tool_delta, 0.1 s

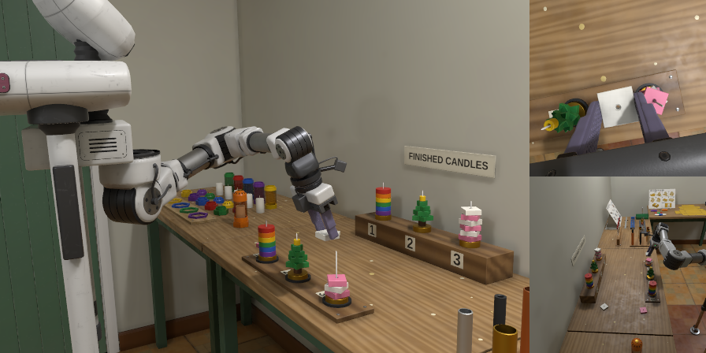R 132 319 1115, 33 93 18, 47 1 -88, 39. Base. Camera 483, -1 17 99, 100 3 0

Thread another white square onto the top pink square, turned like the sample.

R499506500500500500494
